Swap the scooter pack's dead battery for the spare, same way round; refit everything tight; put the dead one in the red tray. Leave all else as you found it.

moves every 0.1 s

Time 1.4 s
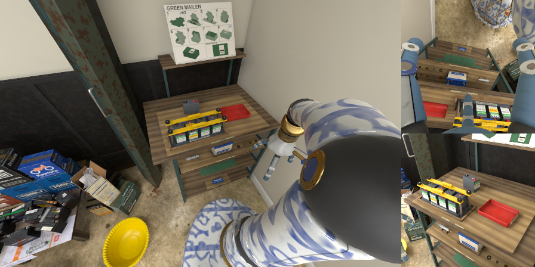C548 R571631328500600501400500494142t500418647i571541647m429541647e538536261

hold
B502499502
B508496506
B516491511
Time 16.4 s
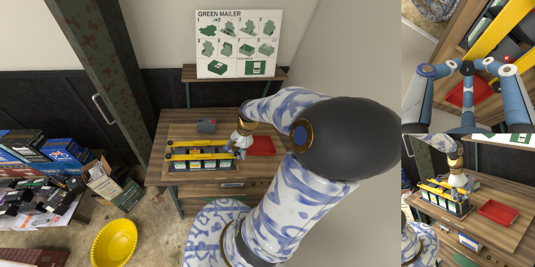C548 R542644346500600500472500596021t500481646i516510646m484510646e542537277

R501499500500439500500
R501499500500439500500
R501499500500438500500i486487491m513491492
R501499500499438500500
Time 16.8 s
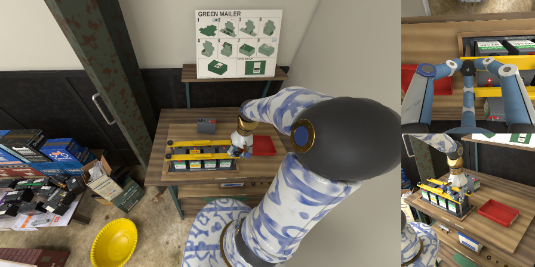C548 R542644346500600500408500539021t500482646i516509646m485510645e543537277

R501499500499439500500e505500500
R501499500500438501500
R501499500500438501500
R500499500500438500500
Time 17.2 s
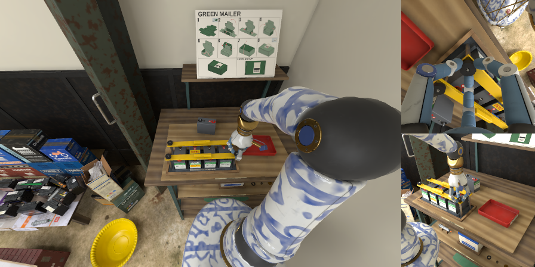C548 R542644346500600500412500452021t500482646i516509646m485510645e544538277

R501499500500439500500
R501499500500438501500m512490493
R500499500500442501500
R500499501500463500500
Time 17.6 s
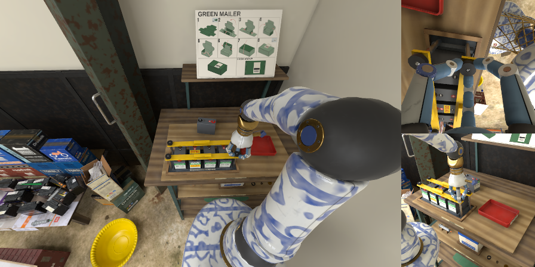C548 R542644346500600500476500403021t500482646i516509646m484510645e544538277

hold
R500499500500498500500t500511494i488489492m510491494
Rt500513494i486488491m512490493
Rm513490492
Rt500509496i491492495m508494496
R500499501500501500500t500503499i497497499m503498499
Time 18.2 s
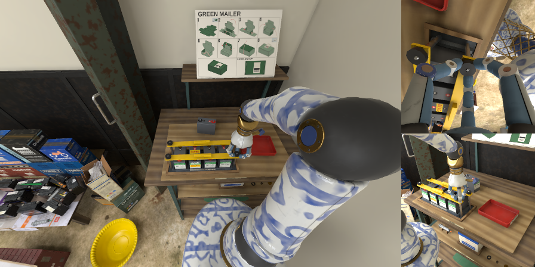C548 R542644346500600500481500402022t500481646i516509646m484510646e545538277

R500499501500506500500t500499500i501500500m499500500
R500499501500526500500t500499500i501500500m499500500
R500499500500548500500t500498500i501500500m498500500
R500500500500559499500t500498499i501501499m498500499
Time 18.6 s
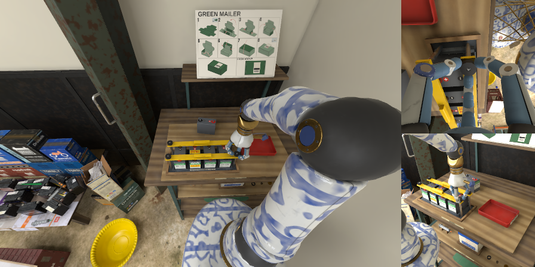C548 R542644346500600500439500421026t500479647i519510647m482511646e544538277

R500500500500562499500t500496499i503502499m497501499
R500500500500562500500t500497500m498501500
R500500500500562500500
R500500500500562499500i501501501m499501501
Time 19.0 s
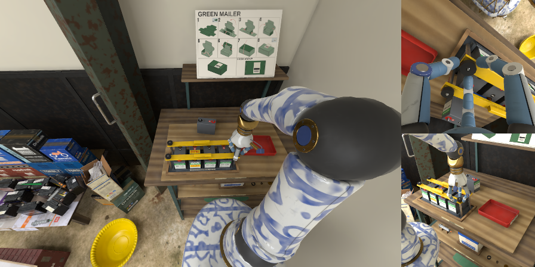C548 R542644346500600500400500499032t500476646i521511646m480512646e543538277

R500500500500562499500t500499501i501501501m499501501
R500500500500562500500t500499500
R500500500500561500500m499500500
R500499500500562499500
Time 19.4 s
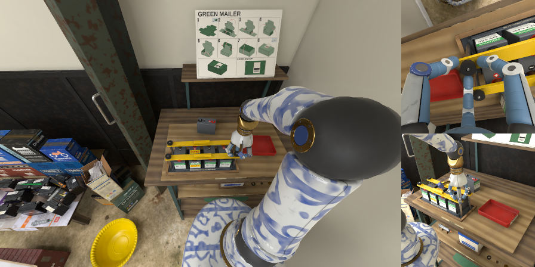C548 R542644346500600500436500577034t500475646i522512647m479513646e542538277

R500499500500562499500m499500500
R500500500501562500500
R501500500501562500500
R500500500500562500500
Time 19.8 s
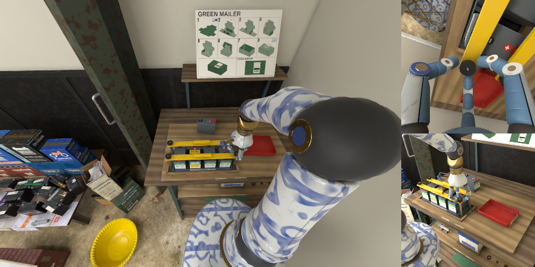C548 R542644346500600501510499600034t500475646i522512647m478513646e542537277

R500500500500562500500
R500500500500562499500
R500499500500561499500
R500500500500562500500
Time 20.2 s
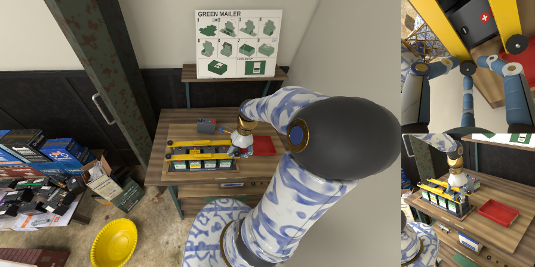C548 R542644346500600500589500545034t500475646i522512647m478513646e541537277

R500500500500562500500
R500500500500562499500
R500499500500562499500
R500500500501562499500
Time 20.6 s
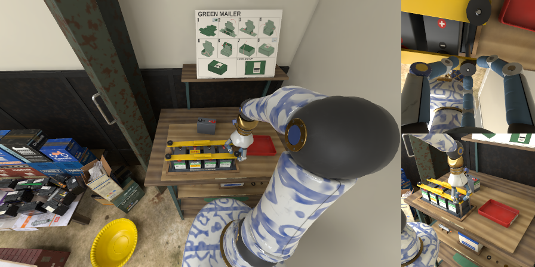C548 R542644346500600500595500469034t500475646i522512647m478513646e541537278

R500500500501562499500
R500500500500562500500
R500499500500558500500
R500500500500537500500
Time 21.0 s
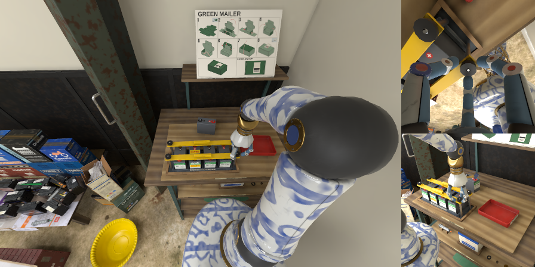C548 R542644346500600500529500404034t500475646i522512647m478513646e540537278

hold
R500500500500502500500
hold
hold
R500500499500499500500t500502500i497499500m502499500
